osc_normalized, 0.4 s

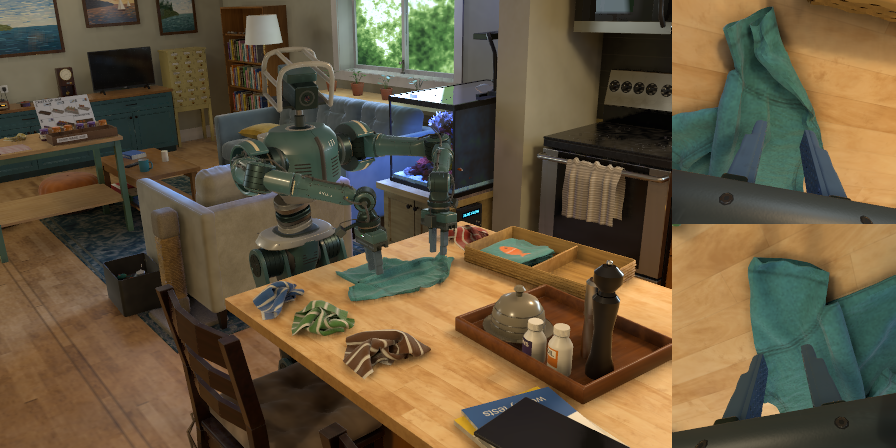R 557 -114 80, 7 9 -99, -98 18 -6, 34. L 567 125 74, 8 -10 -99, 100 0 8, 34. Base. Camera 1931 -1220 843, -77 55 -33, 59 80 -5

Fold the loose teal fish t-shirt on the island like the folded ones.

[0.024, 0.061, 0.014, -0.024, -0.049, 0.246, 0.38, 0.021, -0.016, 0.013, 0.009, -0.012, 0.000, 0.38, 0.000, 0.000, 0.000]
